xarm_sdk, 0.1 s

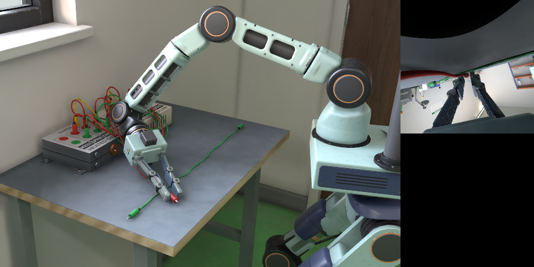R 437 216 19, -61 70 -38, -75 -66 0, 19. Base. Camera 200 1249 640, 15 -90 -40, -98 -18 3
arm.set_servo_cartesian([436.9, 216.4, 19.0, -180.0, 67.9, -48.7])
arm.set_gripper_position(116)
base.move(0.0, 0.0, 0.0)

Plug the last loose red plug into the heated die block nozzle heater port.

arm.set_servo_cartesian([436.9, 216.4, 17.0, -180.1, 67.4, -48.8])
arm.set_gripper_position(60)
